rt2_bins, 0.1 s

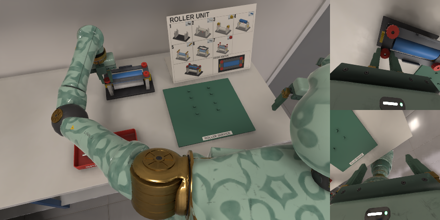R 350 -177 1067, 0 0 -100, -9 -100 0, 110. L 506 509 973, 0 -1 -100, 35 -94 1, 24. Base. Camera -5 225 1584, 52 3 -85, 7 -100 0

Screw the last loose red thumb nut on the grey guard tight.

0 128 128 128 128 128 128 0 128 128 128 128 128 128 255 128 128 128
